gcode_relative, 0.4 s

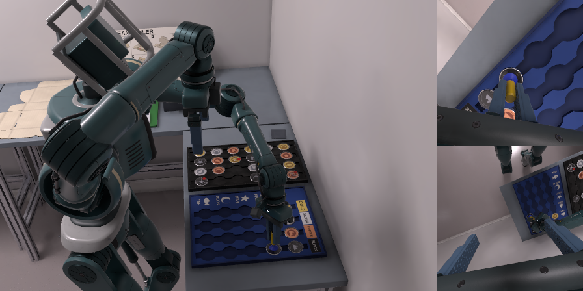R 318 -152 518, 0 0 -100, 0 100 0, 110. L 494 -38 52, 4 -22 -98, -65 74 -19, 15. Base. Camera 436 -905 1059, -9 79 -61, 100 8 -4

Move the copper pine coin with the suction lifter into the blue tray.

T2 G91 G1 X-7.7 Y13.8 Z11.5 A0.7 B-0.2 C-1.8 S0.2
